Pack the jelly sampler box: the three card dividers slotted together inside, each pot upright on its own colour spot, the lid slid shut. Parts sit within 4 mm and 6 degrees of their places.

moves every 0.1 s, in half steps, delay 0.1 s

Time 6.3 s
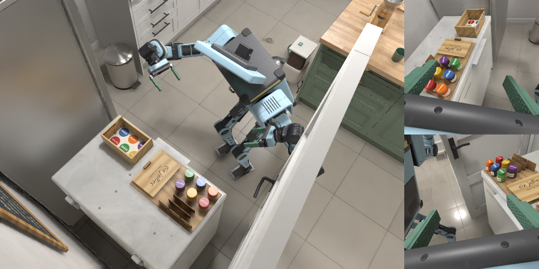C561 R469869525557537427421499439110e467902612 L563853440415551516540539583110e646892418

hold
B500498505
B498494517
B497488533
B496482548
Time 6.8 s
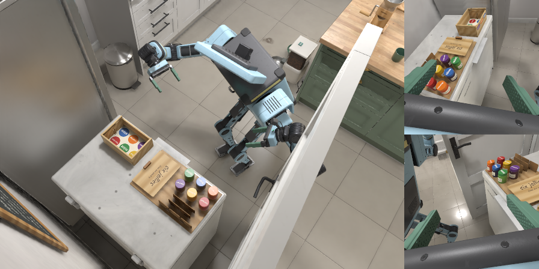C561 R469869522560538430424499435110e463902609 L568853441415551512535539585110e652892424

B495477560
B495475566
B495474568
B495476565
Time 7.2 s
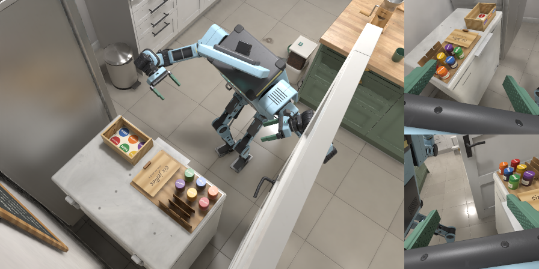C561 R472869511573537443438499421110e449902594 L585853451414550495518539590110e670892449

B496479558
B497483547
B497488532
B498494515
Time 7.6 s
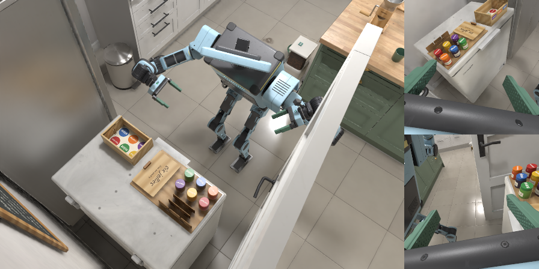C561 R476869502581537454451499413110e441902581 L596853460415551483505539592110e681892470

hold
hold
hold
hold
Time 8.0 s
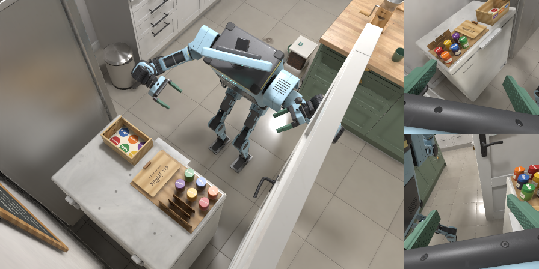C561 R476869502581537454451499413110e441902581 L596853460416551482504539592110e681892471

hold
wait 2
R500498500 L500498500
R502486501e500484503 L502486501e490494490
R502466501499500502500e499462507 L503470503499500502500e482484480
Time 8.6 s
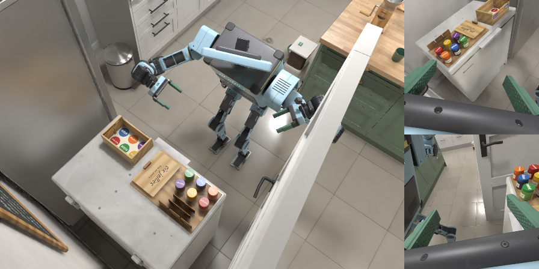C561 R476868502581537454451499413110e441900581 L596853460416551482504539592110e681892470

R502450501e499446507 L500456503e484468479
R502444501499500502500e502442504 L500446503499500502500e486454479
R499448502e505444507 L502450501e490456487
R499456502e508448509 L502456501e492460494
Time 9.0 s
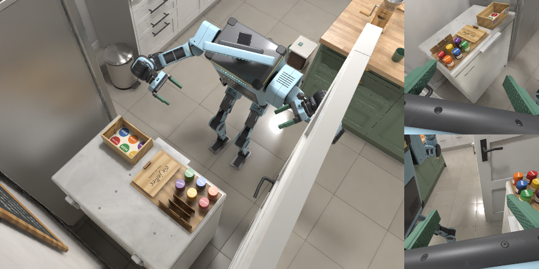C561 R477857502580538454451497413110e441888582 L597842461415549482504541591110e678883466

R502458501e510448510 L502458501e493462496
R503460500e512448510 L500462500e494464501
R501464498e514448511 L498464499e493464502
R498470499e515450513 L498468499e493468502
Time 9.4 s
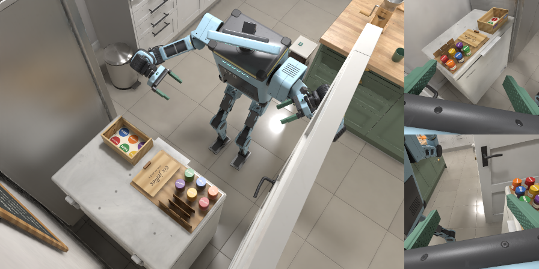C561 R477847503580538454451497413110e444876584 L597833461415549482504540591110e676875466

R497484497501500498500e519458515 L497480497501500498500e491480505
R497504495503500497500e514480509 L495498493503500497500e489494501
R498510496 Le493500496
hold
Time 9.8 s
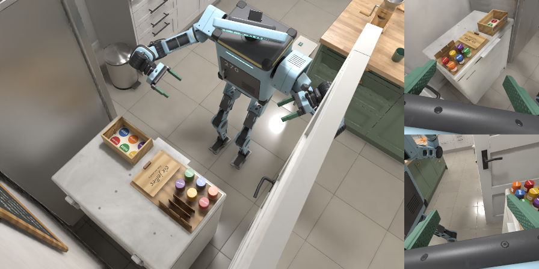C561 R476846502581537454451499413110e446872586 L596830460416551483505539592110e674873466

hold
hold
hold
B503503506
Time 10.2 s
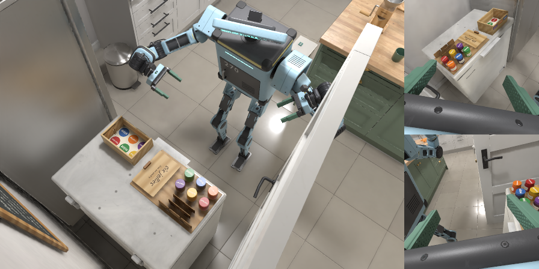C561 R476846502581537454451499413110e446872586 L596829460416550482504539592110e674872466

B509509516
B516516528
R502500491502500501500 B521522538
B526528547
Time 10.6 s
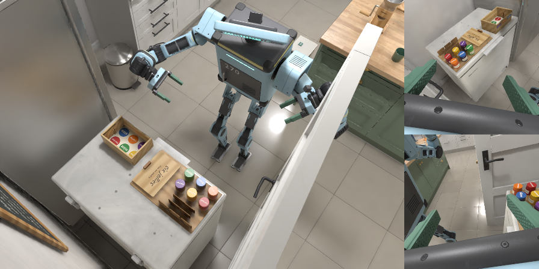C561 R481845490583537459456499410110e446871568 L603829455417550477499540592110e683872465

B529532553
B532534558
B533536562
B533537563
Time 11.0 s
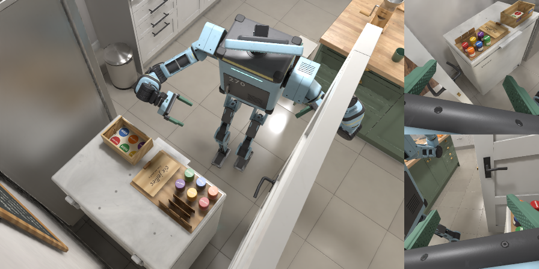C561 R498845456589537474472499404110e451871525 L625829442422550464483540590110e702872466

B532536561
B530533557
B527529551
B523524543
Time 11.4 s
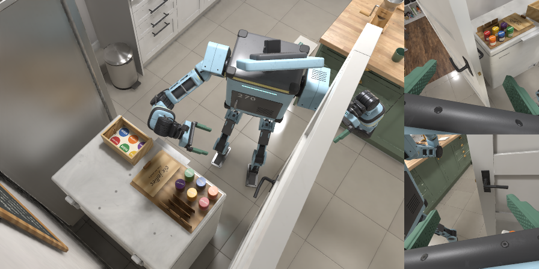C561 R524846423592538490490499401110e464871485 L651830433429550450467539586110e721872470

B519519533
B513513523
B506506512
hold
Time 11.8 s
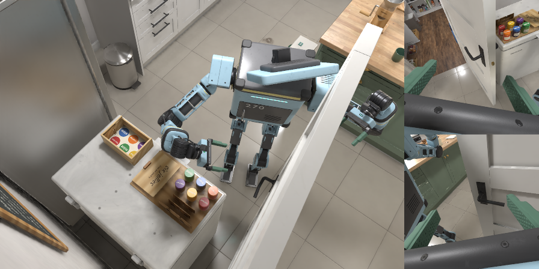C561 R538846408593538499499499400110e471871468 L664830429434550444460539583110e729872473

L495498506
hold
hold
hold
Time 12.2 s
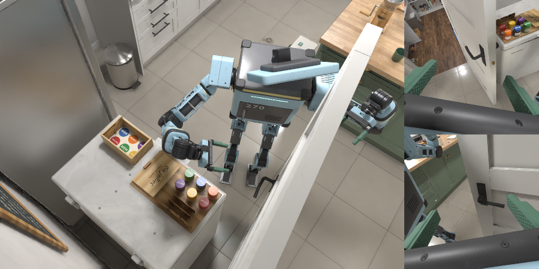C561 R538845409593537499499499400110e471871468 L663829431435550444460540582110e729872473

hold
hold
hold
hold
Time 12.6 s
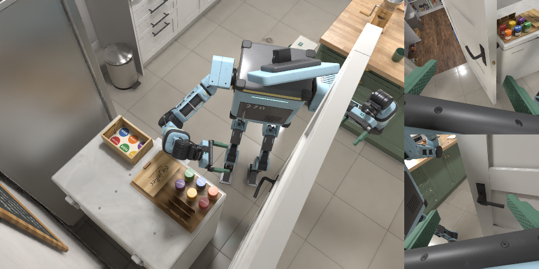C561 R538845409593537499499499400110e471871468 L663830430434550444460540582110e729872473

R495504496502502501460
R469528478502508510460
R442552458506516518460
R428562449508520522460
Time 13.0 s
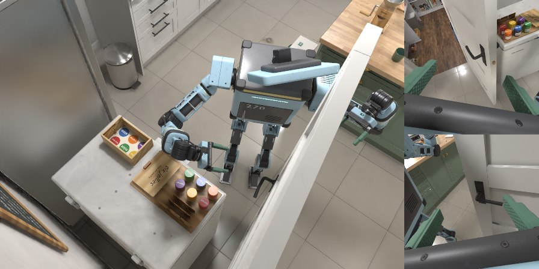C561 R533850406591542495495500400084e469870469 L664830430434550444460539582110e729872473

R427564451509522523460
R428564449508522525463
R428564449508520525500
R428564449508520525500
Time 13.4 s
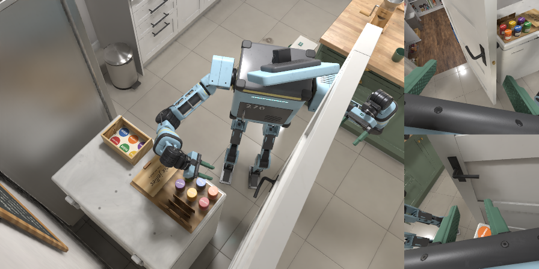C561 R517864395580558485479505402027e467867470 L663830430434550444460540582110e729872473

R427562451508522525500
R427562451507522523500
R427562451507522523500
R427564451509520523500
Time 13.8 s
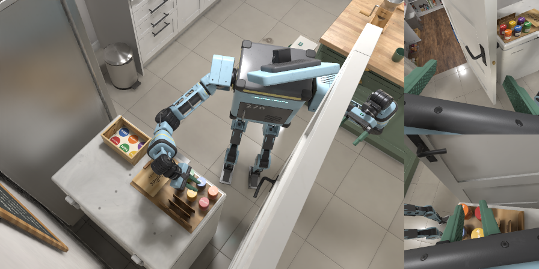C561 R501878384566572478463506407026e468864468 L663830430435550444460540582110e729872473

R427562451508520525500
R430566450508522525500
R434572454507522523500
R450582467507522523500
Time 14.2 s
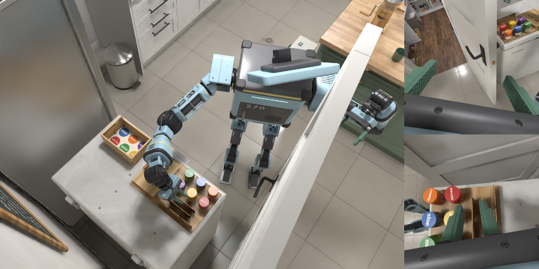C561 R484892374549583474448504415026e473860461 L663830430435550444459540582110e729872473

R468584479507520523500
R485556490503512515500
R495520496501504506500
hold
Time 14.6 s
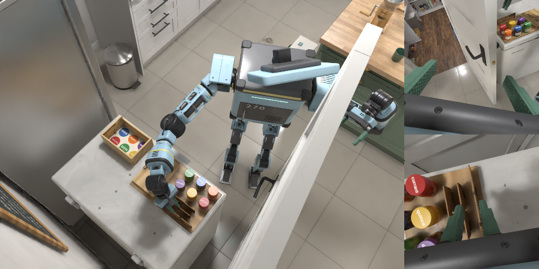C561 R478906370535590473439500421026e475863460 L663830430435550444460539582110e729872473

hold
R497528500
R493554502
R493562502
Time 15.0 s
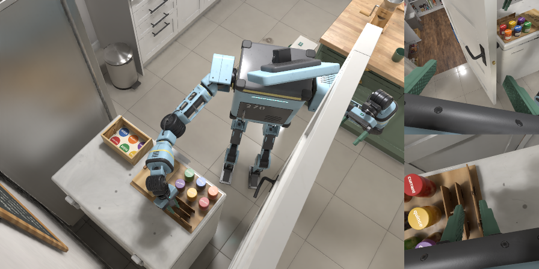C561 R477910370535590473438500421026e475865460 L664830430434550444460540582110e729873473

R493554502500502500500
R496548502
R500540500
R500536500
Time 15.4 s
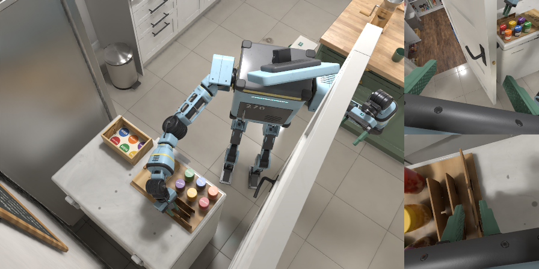C561 R476921371534590473438500422026e478868459 L663830430434550444460540582110e729872473

R500532500
R500518500
hold
hold
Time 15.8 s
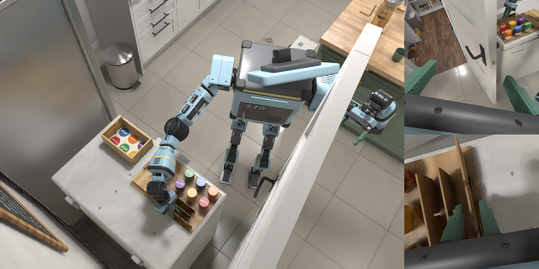C561 R476927371534590473438500422026e479869459 L663830430434550444460540582110e729872473

R500500500500500500474
hold
hold
hold
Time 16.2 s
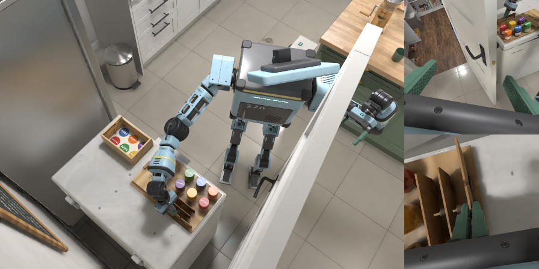C561 R476927371534590473438500422002e479869459 L663830430434550444460540582110e729872473

R500492500
R500458500
R498422499
R499406502
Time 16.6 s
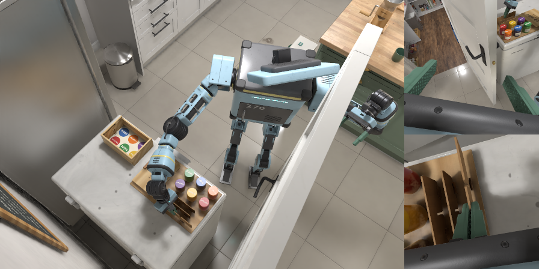C561 R476918371534590473438500422002e476866460 L663829430434550444460540582110e729872473

R495408509
R481418526
R466432547
R452462569
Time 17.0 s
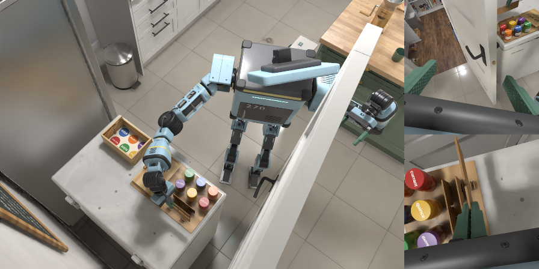C561 R472900376534590473438500422002e469861466 L664830430434550444460539583110e729872473

R443488583e449510575
R439500584
R439504584
R440504586500500500500
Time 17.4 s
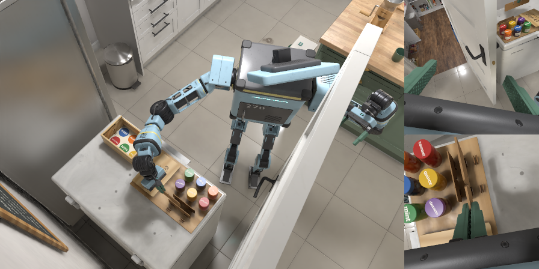C561 R460899395534590473438500422002e458862483 L663830430434550444460539582110e729873473

R439504587
R439502587
R440504586
R440504586
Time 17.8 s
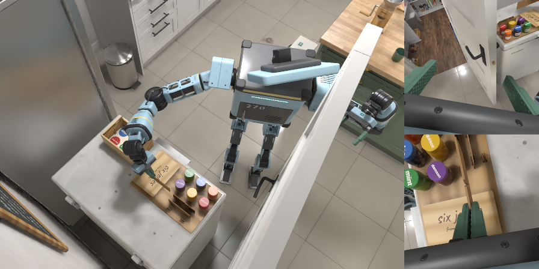C561 R447899414534590473438500422002e451858501 L663829430434550444460540582110e729873473

R439504584
R439504584
R439504587
R439502587
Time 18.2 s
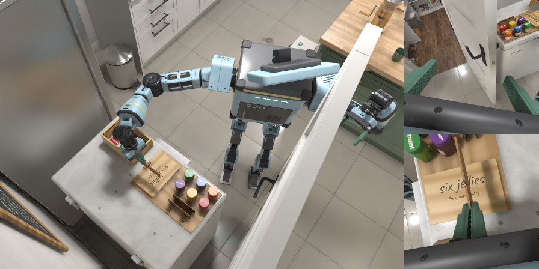C561 R434900433534590473438500422002e448849517 L663830430434550444460539582110e729873473

R440502586
R442504587500500500500
R442504587
R440504586
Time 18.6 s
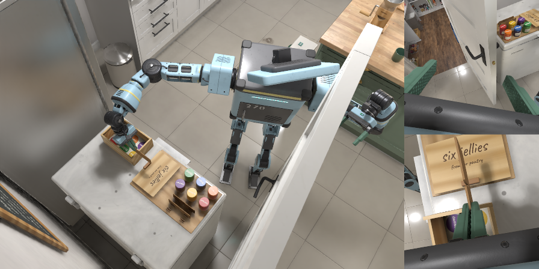C561 R421900452534590473438500422002e448836527 L663830430434550444460540582110e729873473

R440504586
R440504586
R444504581
R467502550
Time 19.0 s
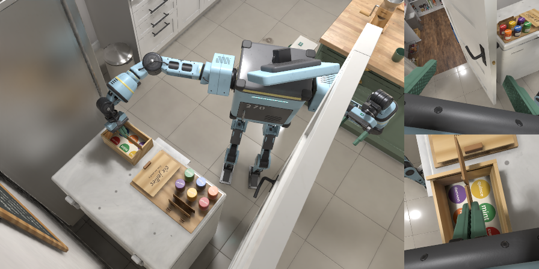C561 R409901471534590473438500422002e449831530 L663830430434550444460540582110e729873473

hold
R500502500
hold
hold
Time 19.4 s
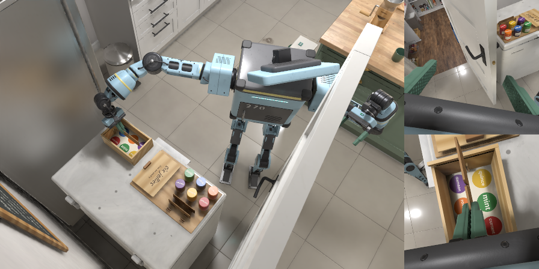C561 R407901473534590473438500422002e449831530 L664830430434550444460539582110e729872473

R504510501
R507522501
R506528499
R503530500502500501500
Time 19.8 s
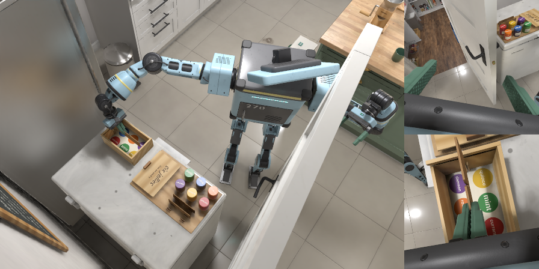C561 R408905473534590473438500422002e449832530 L664830430434550444460540582110e729872473

R500532500
R500536500
R500534500
R500528500
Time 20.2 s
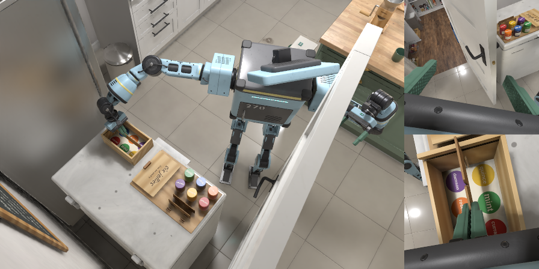C561 R408912473534590474438500421002e448835528 L663830430434550444460539582110e729872473

R500528500
R500530500
R500534500
R500534500
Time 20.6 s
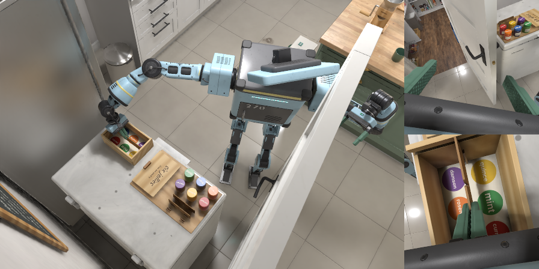C561 R408919473534590474438500422002e448839527 L663830430434550444460540582110e729872473

R500532500
R500528500
R500526500
R500520500
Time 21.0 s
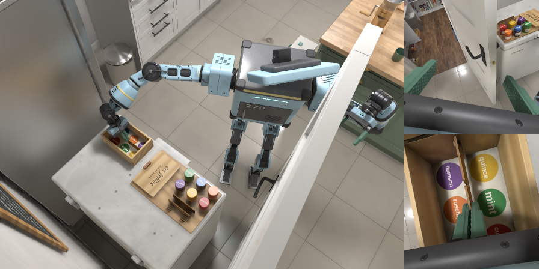C561 R408925473534590474438500422002e448844525 L663830430434550444460540582110e729872473

R500512500
R500504500
hold
hold
R500500500498500499524
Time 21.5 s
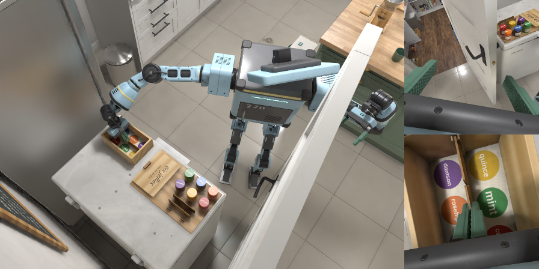C561 R408927473534590474438500422002e448845525 L663830430434550444460540582110e729872473

hold
R500500500500500500500
hold
R500492500
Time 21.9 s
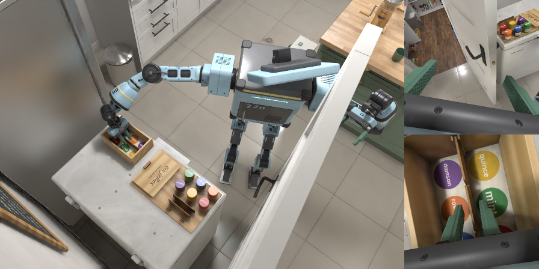C561 R408927473534590473438500421026e448845525 L663830430434550444460540582110e729872473

R500458500
R500420500
R501402498
R506404492
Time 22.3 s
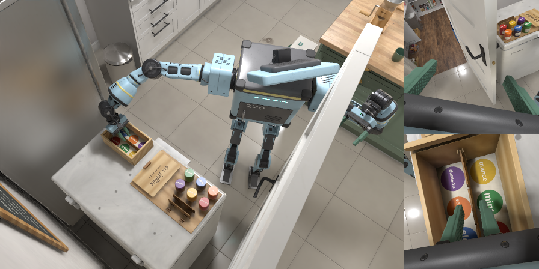C561 R408912473533590473438500422026e448835528 L663829430434550444460540582110e729872473

R523418472e505464517
R542436449e503482513
R557466430e500496500
R565492421
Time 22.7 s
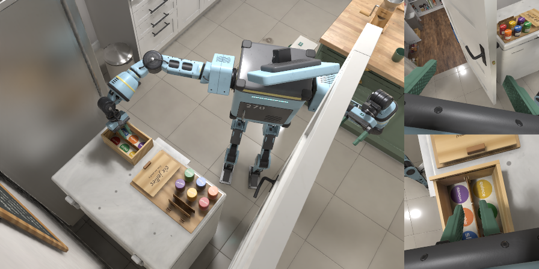C561 R416899463533590473438500422026e449830531 L663830430435550444460540582110e729872473

R568504416
R568506414
R567504415
R568504416
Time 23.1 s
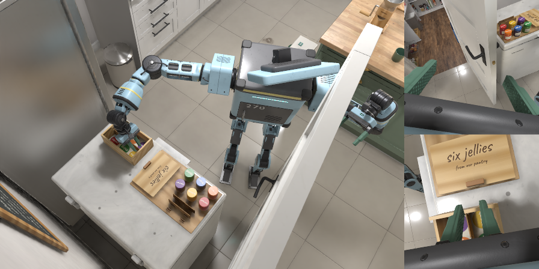C561 R431900444534590474438500421026e448838525 L663830430435550444460539582110e729872473

R570504415
R570506415
R570506415
R568504414
